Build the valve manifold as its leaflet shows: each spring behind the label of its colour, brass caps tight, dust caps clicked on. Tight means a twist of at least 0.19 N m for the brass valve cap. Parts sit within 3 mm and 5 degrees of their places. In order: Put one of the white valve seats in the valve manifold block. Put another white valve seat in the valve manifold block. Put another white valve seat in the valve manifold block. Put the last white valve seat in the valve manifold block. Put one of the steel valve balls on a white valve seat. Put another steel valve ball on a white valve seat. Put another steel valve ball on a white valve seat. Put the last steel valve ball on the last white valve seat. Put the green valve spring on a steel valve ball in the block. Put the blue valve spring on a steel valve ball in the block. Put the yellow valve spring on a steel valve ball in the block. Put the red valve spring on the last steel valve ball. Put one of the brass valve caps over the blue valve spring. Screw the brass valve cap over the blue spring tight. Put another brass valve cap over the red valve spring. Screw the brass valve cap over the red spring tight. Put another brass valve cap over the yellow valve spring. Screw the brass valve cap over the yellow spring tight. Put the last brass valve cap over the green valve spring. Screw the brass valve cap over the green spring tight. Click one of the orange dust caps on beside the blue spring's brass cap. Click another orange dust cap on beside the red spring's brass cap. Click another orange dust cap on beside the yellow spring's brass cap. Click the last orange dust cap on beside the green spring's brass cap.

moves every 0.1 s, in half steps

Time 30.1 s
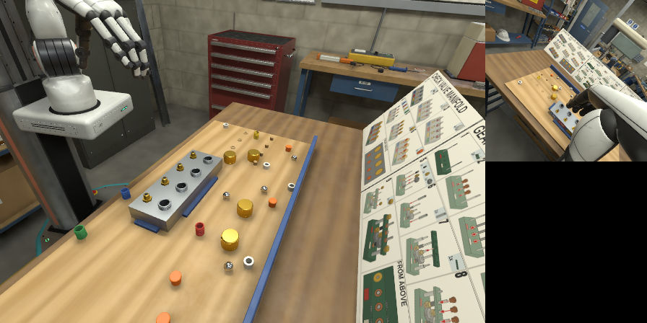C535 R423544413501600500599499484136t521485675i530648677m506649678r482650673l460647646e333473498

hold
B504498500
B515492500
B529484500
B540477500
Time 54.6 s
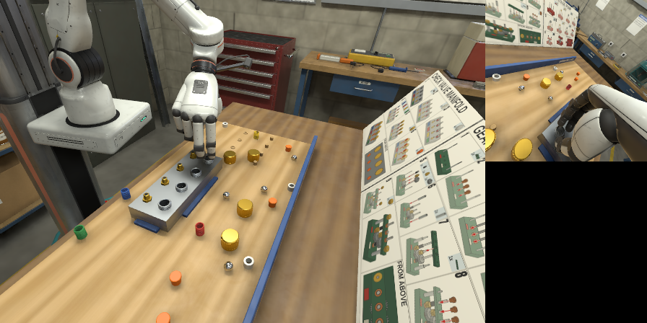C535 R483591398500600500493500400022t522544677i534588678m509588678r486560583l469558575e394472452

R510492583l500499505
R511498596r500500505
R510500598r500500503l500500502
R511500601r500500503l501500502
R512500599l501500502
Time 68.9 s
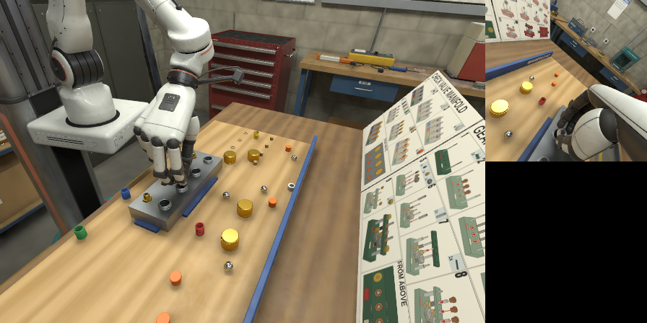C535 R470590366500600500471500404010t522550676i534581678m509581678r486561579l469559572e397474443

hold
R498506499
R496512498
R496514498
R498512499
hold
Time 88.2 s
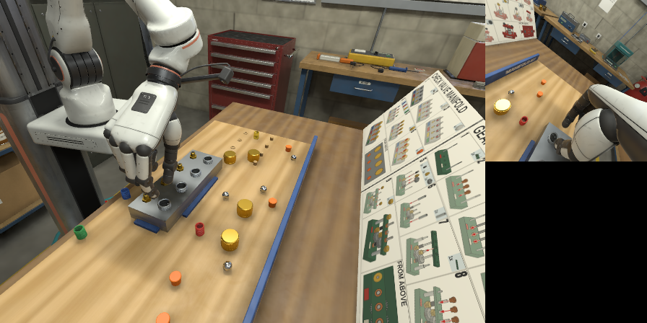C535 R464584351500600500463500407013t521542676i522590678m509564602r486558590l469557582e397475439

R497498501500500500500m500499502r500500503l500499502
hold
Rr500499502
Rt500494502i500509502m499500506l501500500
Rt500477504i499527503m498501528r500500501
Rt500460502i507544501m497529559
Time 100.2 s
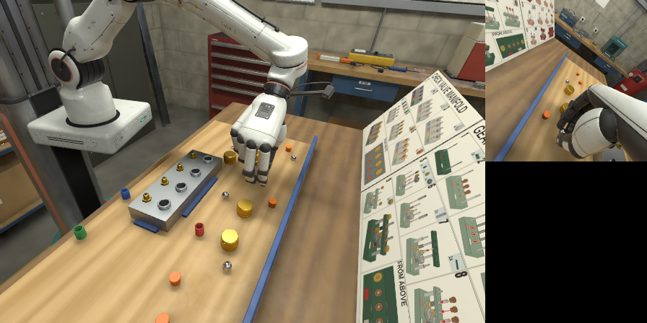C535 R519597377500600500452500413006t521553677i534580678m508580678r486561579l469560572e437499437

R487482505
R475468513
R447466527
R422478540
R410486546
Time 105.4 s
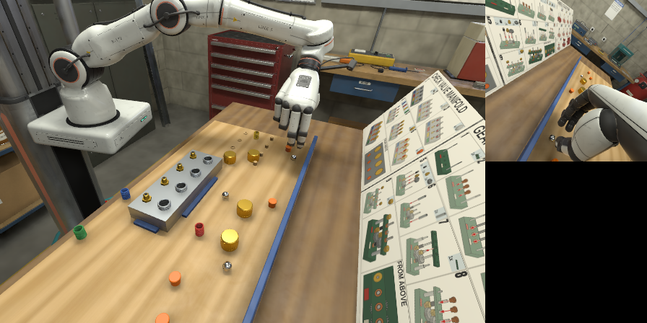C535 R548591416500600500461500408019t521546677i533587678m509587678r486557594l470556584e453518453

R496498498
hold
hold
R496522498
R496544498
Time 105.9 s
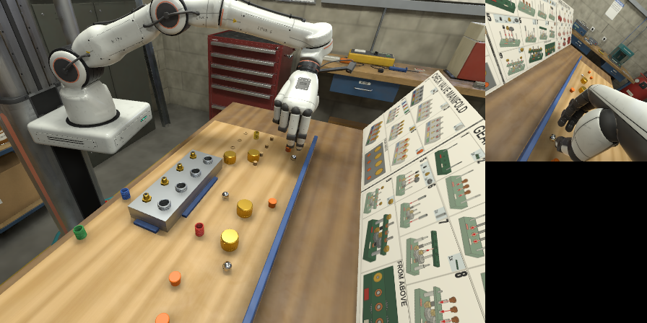C535 R547592416500600500461500408019t521546677i533587678m509587678r486557594l470556584e453518453

R496556498
R498550499
R498536499
R498522499t500503500i500498500m500497500
R498510499t500505500i500495500m500495500
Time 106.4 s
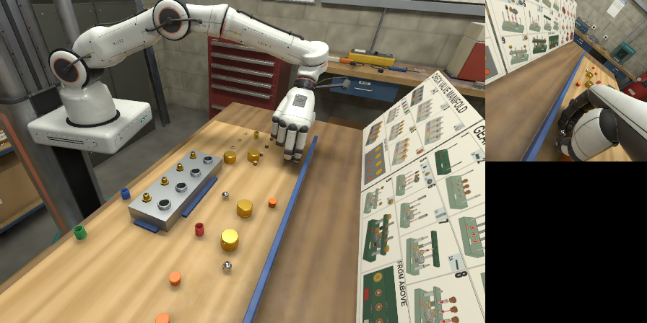C535 R547605416500600500461500408017t521548677i533586678m509585678r486557594l470556584e454521453

Rt500505500m500495500
Rt500505500i500495500m500495500
Rt500506500i500495500m500495500
Rt500502499i500499500m500498500
Rt500506498i500499499m499499499r500500499
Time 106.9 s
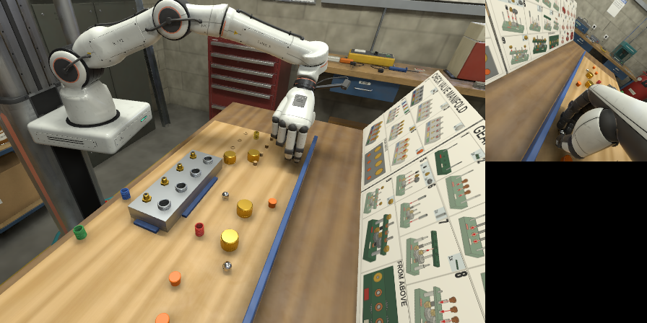C535 R547604416500600500461500408010t521550677i534581678m509580678r486557594l470556584e454521453

Rt501511496i499497498m499498498r500500496l500501497
Rt501514496i499495498m499496498l501500496
Rt501512496m500496498r500500496l501501496
Ri499494498m500496498r500500496l501501496
Rt501510497r500500496
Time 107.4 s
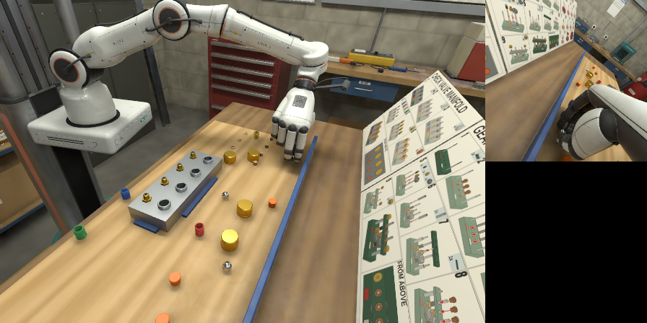C535 R547605416500600500461500408006t521553676i534581678m509579677r486557587l470557579e454521453

R498494499r500501496l500501497
R496486498r500501496l500501497
R494474498
R487464494i498493498r499501496l500501497
R464452482
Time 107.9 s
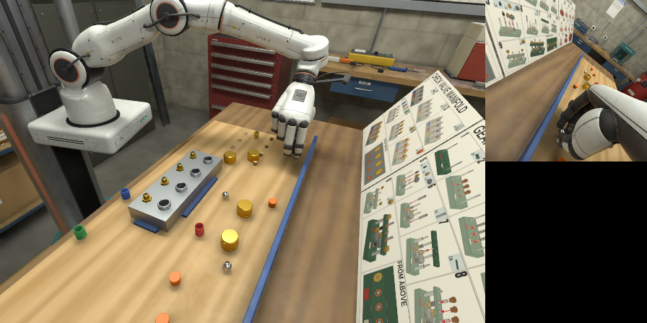C535 R546600415500600500461500408006t521553676i534581678m508579677r486558583l470558575e453518453

R438446471
R421454461m500497499r500502498l500501498
R412470457
R406482455
R405488457
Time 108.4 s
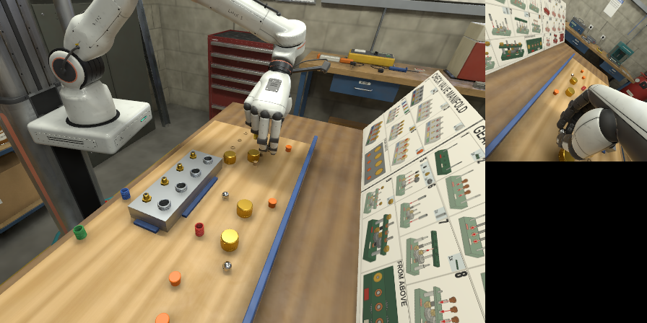C535 R524591404501600500462500408006t521553676i534581678m509579677r486560579l469560572e436496449

R405492457
R408494456
R406496455
R408498456
R406498455
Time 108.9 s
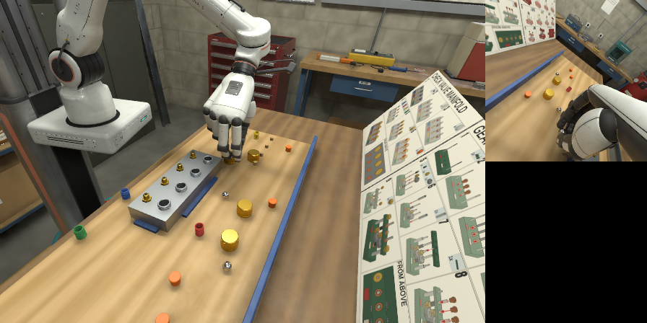C535 R499590391501600500461500408006t521553676i534581678m509579677r486560579l469560572e418482446

R408498456
R410498457
R413498460
R431498468
R454498480499500502500
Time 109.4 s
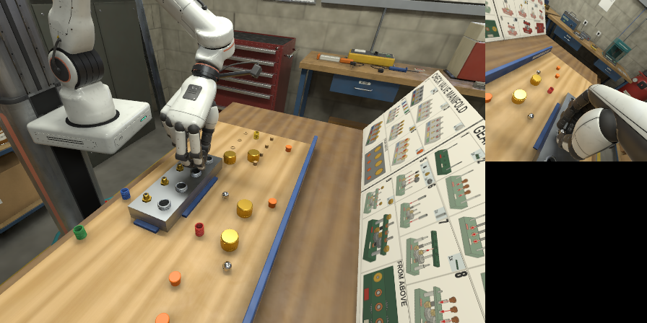C535 R479590381501600500461500408006t521553676i534581678m509579677r486560579l469560572e403475446

R478498490
hold
hold
hold
hold
hold
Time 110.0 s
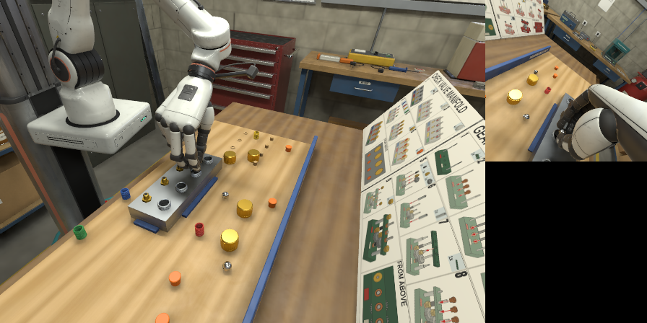C535 R476590380500600500461500408006t521553676i534581678m509579677r486560579l469560572e401475446

Rt502509497i498492497r499501500
R500500500
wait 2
R497498501
R497500501
R497506501
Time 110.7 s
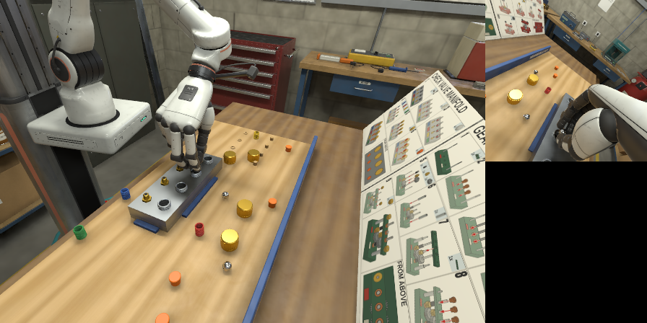C535 R476590380500600500461500408006t521552676i534581678m508578677r485561579l469560572e401475446

R497510501
R496510500
R497508501t501507498i499494498m500499499
R498506499t500503500i500498500m500499500
R500502500501500498500t500499500i500501500m500501500
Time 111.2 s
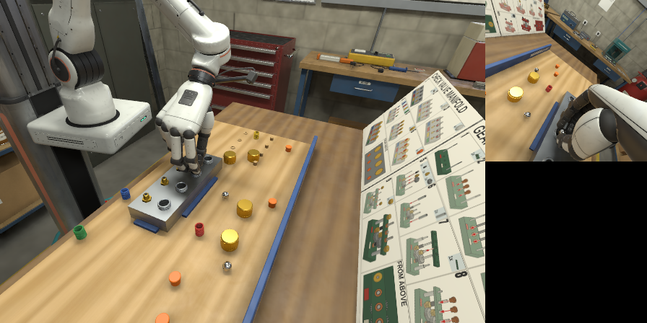C535 R476593380500600500461500408007t521552676i534581678m508579677r485561579l469560572e402475445

Rt500499500i500501500m500501500
Rt500498500i499502500m500502500
Rt500496500i500505500m500506500r500498503l500499502
Rt500496500m500506501r501495505l501497507
Rm500505501r500498509l501498505
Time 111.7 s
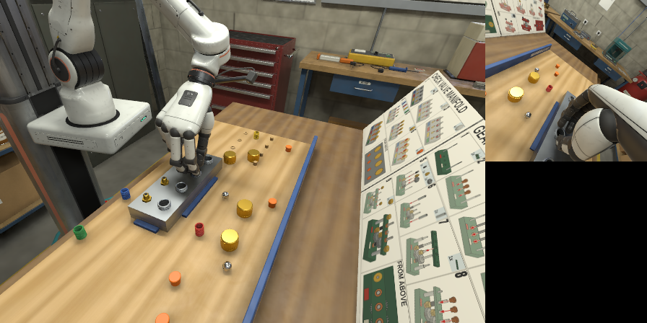C535 R476593380500600500461500408014t521549676i534585678m508583677r485559581l468559573e402475445

R500496500r500499505l501498508
R506490496r500500503
R518484488r500500503l501499505
R541488476r500500503
R561496465r500500503l501500502
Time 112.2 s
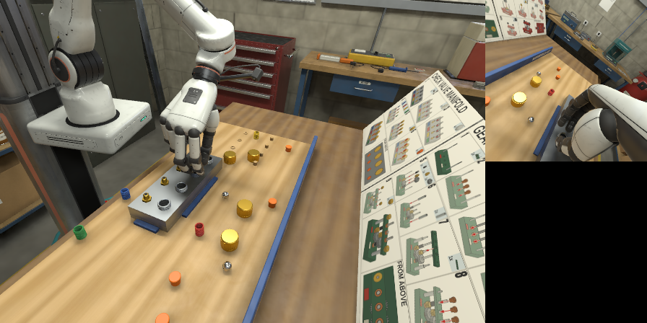C535 R481591378500600500461500408018t521547676i534586678m508586678r486557590l469556583e405477444

R569500462r500500503
R563498464r500500503
R549498473
R529498482
R512498492
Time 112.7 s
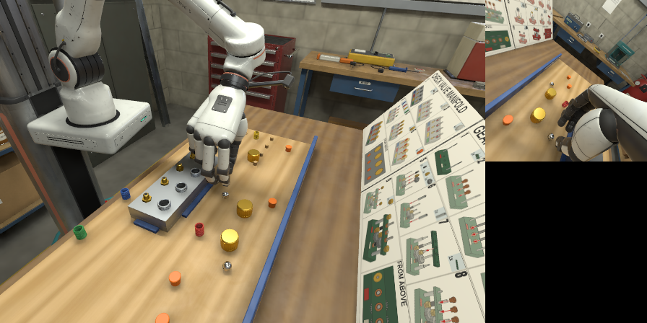C535 R496591370499600501461501408018t521547676i534586678m508586678r486557594l470556585e418484438

hold
hold
hold
hold
R497522501
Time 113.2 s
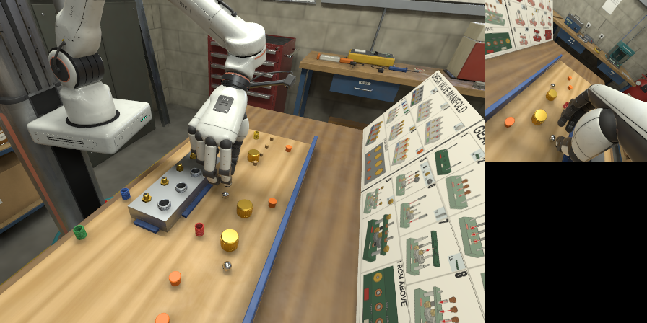C535 R497591369500600500461500408018t521547676i534586678m508586678r486557594l470556585e418484438

R497544501
R497554501
R498550499
R497536501
R497522501t500502500i500497500m500497500
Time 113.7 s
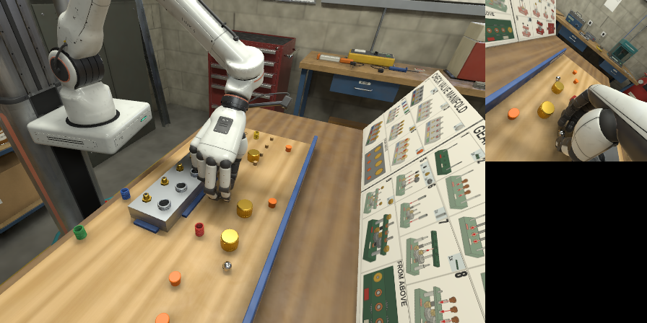C535 R497603369500600500461500408018t521547676i534586678m508586678r486557594l470556585e422487436

R497508501t500504500i500495500m500495500
R497504501i500495500
Rt500504500i500495500m500495500
Rt500501500i500495500m500495500
R498500499t500499500i499500500m500498500
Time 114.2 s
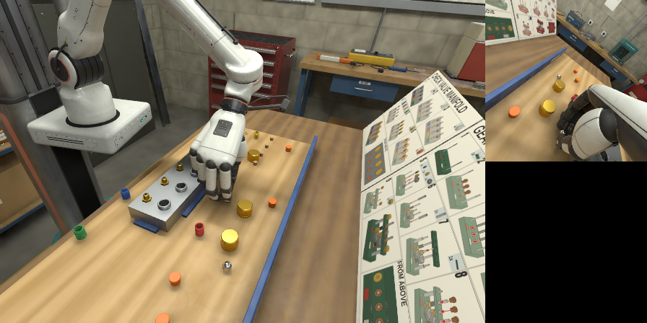C535 R497605369500600500461500408009t521550677i534581679m508580678r486557594l470556585e423487436

Rt501504499i499498499m500499499r500500499
Rt501510497i499497498m500498498r500501496l500500497
Rt502513496i499495498m500496497r500500496l501500496
Rm500496498r500500496l501501496
Ri499494498r500500496l501501496
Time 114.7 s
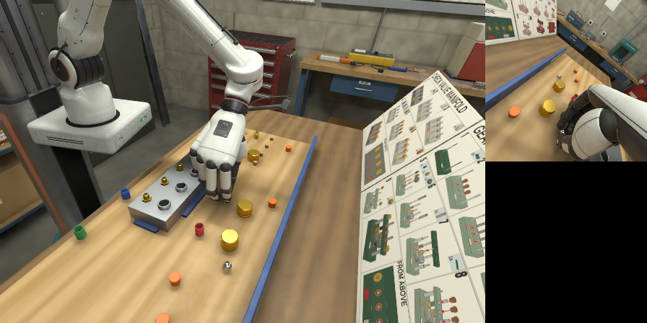C535 R497605369500600500461500408007t521552676i534581678m509579677r486557589l470556581e423488436

R497498501t501510497r500500496
R497494501r500501496l500501497
R497486501r500501496l500501497
R496470500
R487458499r500501496l500501497
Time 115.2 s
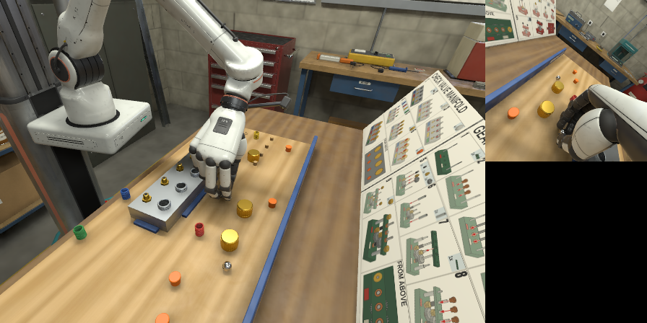C535 R496602369500600500461500408007t521552676i534580678m509579677r486558583l469558576e421487437

R459446495
R428442491r499501497l500501497
R407454488
R403474488r499502499
R419490491
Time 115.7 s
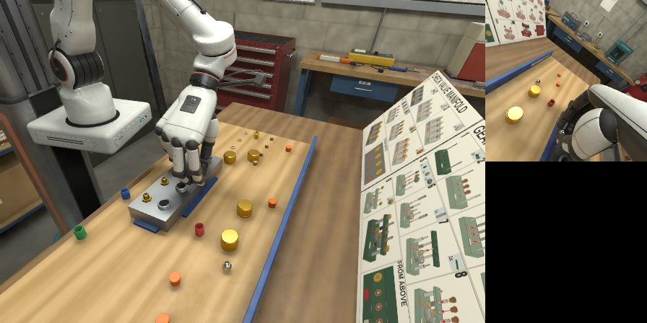C535 R478590367501600500462501408007t521552676i534580678m509579677r486559580l469559572e405477441

R441494494
R470498498
hold
hold
hold
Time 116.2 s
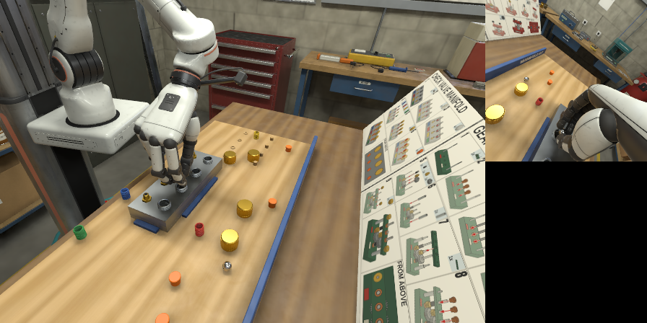C535 R470590366501600500462501408007t521552676i534580678m509579677r485560580l469559572e400475442

R496506498499500502500
R496514498
R498514499
R497508501t501507498i499495499m500498499
R497504501t500503500i500498500m500499500
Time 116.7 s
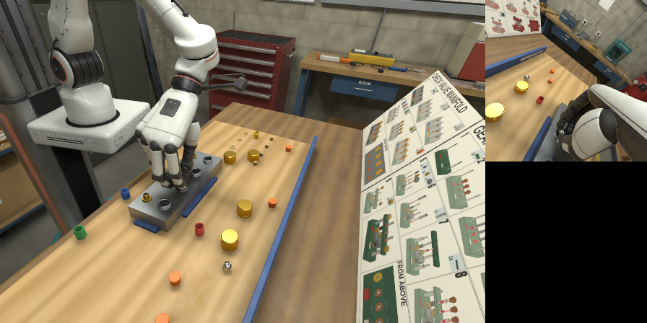C535 R470593365500600500461500408007t521552676i534580678m509579677r485560580l469559572e401475441

Rt500499500i500501500m500501500
R500500500t500499500m500501500
Rt500498500i500502500m500502500
Rt500497500i500503500m500503500
Ri500504500m500504500
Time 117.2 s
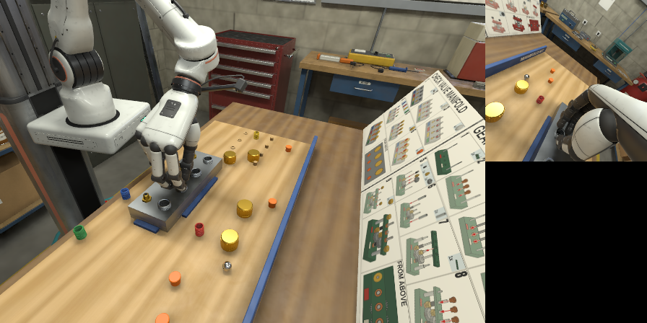C535 R470593365500600500461500408011t521549676i534583678m509581677r485560580l469559572e401476441

Rm500504500
R498498499m500502500
R507490488500504500500
R518484473500508500500i500501500m500502500r501498503l500499502
R534488447500514500500r501497509l499499505
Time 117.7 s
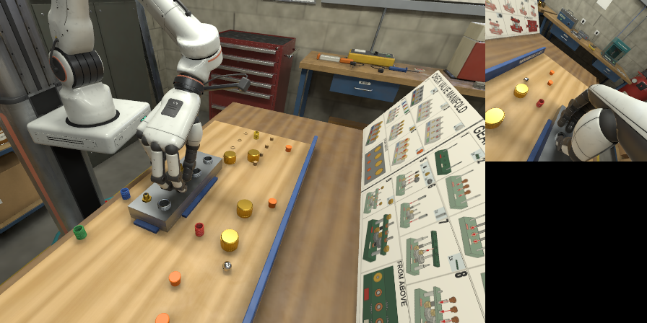C535 R471592364500600500460500409016t521548676i534586678m509584677r485560580l469559572e403477440

R548494425500520500500t500499501m500502501r501500507l500498504
R557498414500522500500r500499504l501498507
R558498412500524500500t501499500r499500503l501499505
R554500416498524499500
R552500420496520498500r499501504l501500502
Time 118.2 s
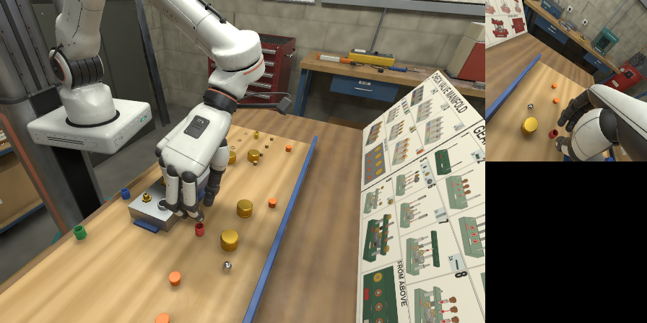C535 R485591343499600501442501418019t521547677i534586678m509587678r486558589l469557581e422492424

R547498427496518498500r500500503l501500502
R540496437498516499500r500500503
R537496444498516499500r500499502l501499502
R532498451497514497500r500499502
R526500459497510497500
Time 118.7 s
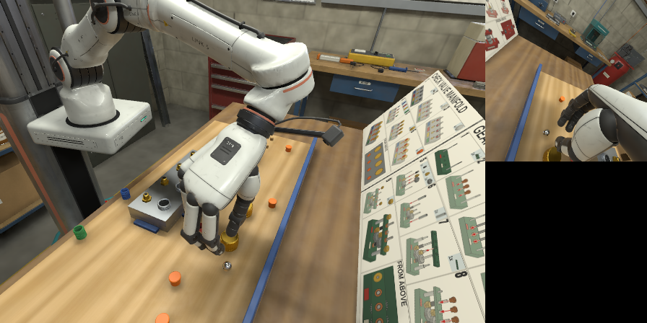C535 R498591325499600501429500429019t522546676i534586678m509587678r486557593l470556584e436515411

R515496476
R504498495498500499500
hold
hold
R499496502500500500500
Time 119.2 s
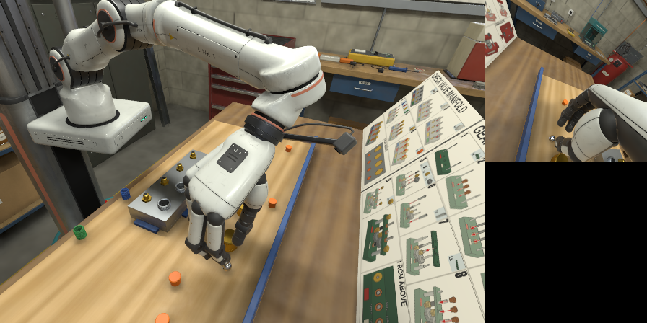C535 R501591321500600500427500432019t522546676i534586678m509587678r486557594l470556585e438521409

hold
hold
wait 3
R498496504
hold
hold
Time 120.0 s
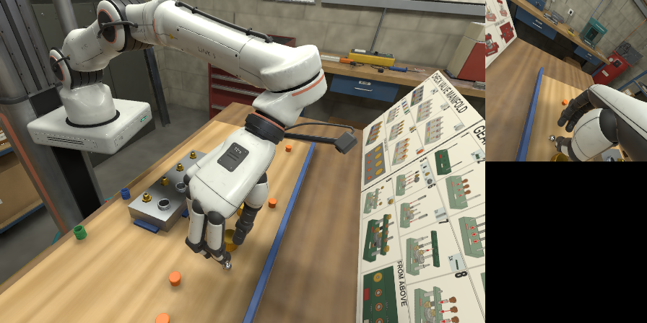C535 R501591321500600500427500432019t522546676i534586678m509587678r486557594l470556585e438521409

hold
R497522503
R497546503
R497558501
R497550501
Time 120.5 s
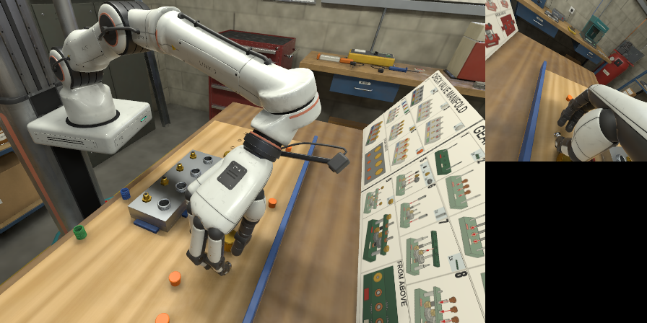C535 R501600321499600500427500432019t522546676i534586678m509587678r486557594l470556585e439523408

R497536501
R497520501t500502500i499497500m500497500
R499508502t500504500i499494500m500495500
R499502502t500504500m500495500
Rt500504500i500494500m500495500
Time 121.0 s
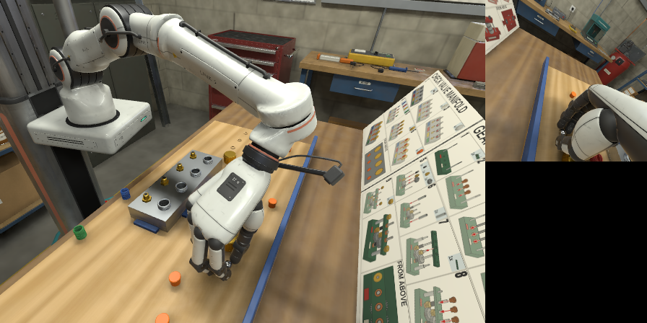C535 R501605321500600500427500432012t521549677i533581678m509582678r486557594l470556585e439524408

Rt500505500i500494500m500495500
Rt500500499i500494500m500499500
Rt500504499i500499499m500498499r500500499
Rt501509497i499498498m500496497r500501496l500500497
Rt501513496i499497497m500495497r500500496l501500496
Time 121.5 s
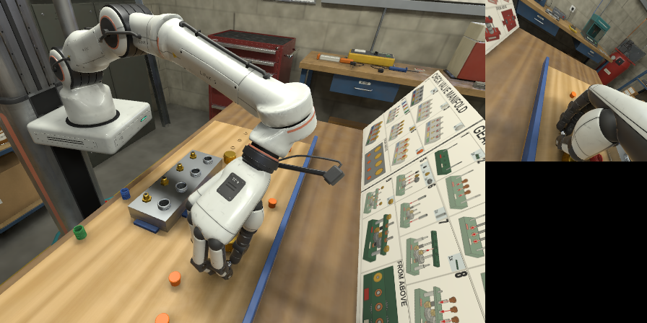C535 R501605321500600500427500432008t521550677i534578678m509580678r486557592l470556583e439524408

Ri499496498r500500496l501501496
Rt501512497m500495498r500500496l501501496
Rt501511497i499495499r500500496
Rr500501496l500501497
R497494501r500501496l500501497
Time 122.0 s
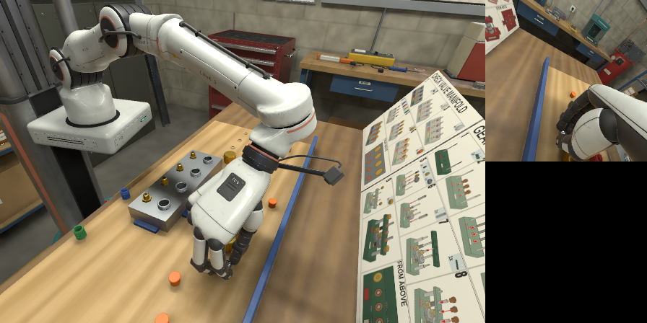C535 R500605321500600500427500432007t522551676i534578678m509580678r486558585l470557577e439524408

R497486503
R497472503m499494497r500501496l500501497
R495460507
R475446522r499501497l500501497
R455440539
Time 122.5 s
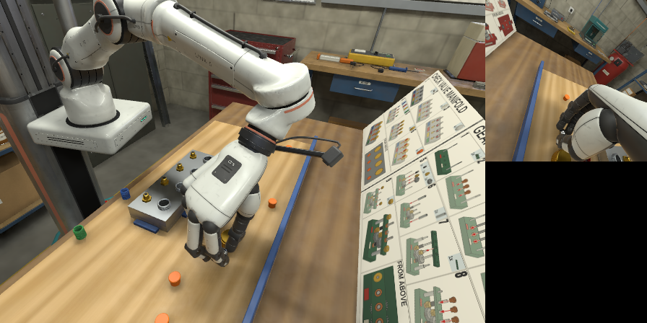C535 R497596324500600500427500432006t522551676i534578678m508580677r486559581l469559573e437517410

R435450555r499502498l500501499
R427470564
R422486569
R420492570
R417496571
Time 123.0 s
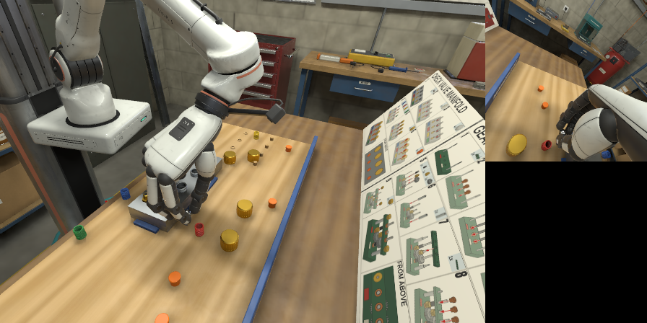C535 R477590340501600499427500431006t522551676i534578678m508580677r485560579l469560572e421491423

R419498567
R435498555
R453498538
R476498520
R491500507
